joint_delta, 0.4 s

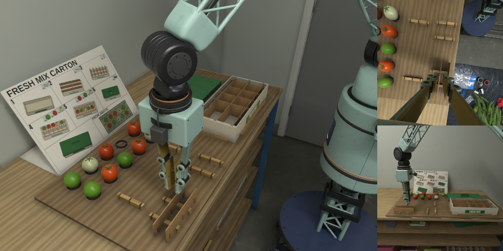R joints -59 42 93 0 46 150, 460 708 122, -1 -2 -100, -100 1 1, 18. Torso joints 147. Base. Camera 162 1184 695, 39 -72 -58, -88 -48 1

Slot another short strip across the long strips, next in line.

R501500506508483491500 B500500500
